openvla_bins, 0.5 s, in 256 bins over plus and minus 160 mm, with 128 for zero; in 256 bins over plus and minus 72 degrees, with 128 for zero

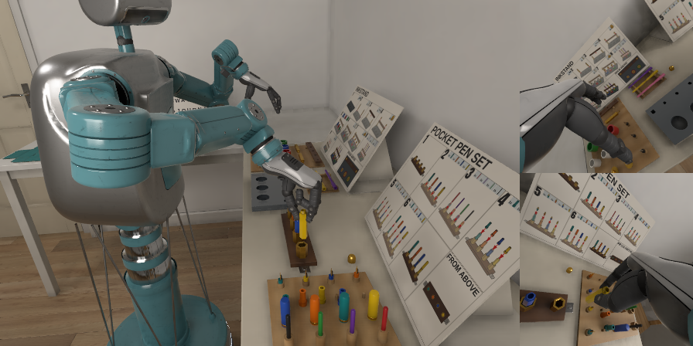R 89 86 677, 10 92 38, 88 9 -46, 3, tips 15 33 124, 16 57 126, 7 45 63. L 4 -215 1159, 7 91 40, -100 7 0, 96, tips 15 12 123, 21 -106 124, 4 -106 125. Base. Camera 492, -7 -91 -40

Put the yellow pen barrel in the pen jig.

130 141 166 128 128 128 1 128 128 128 128 128 128 128 128 128 128 128 128 128 128 128 255 128 128 128 128 128 128 128 128 128 128 128 128
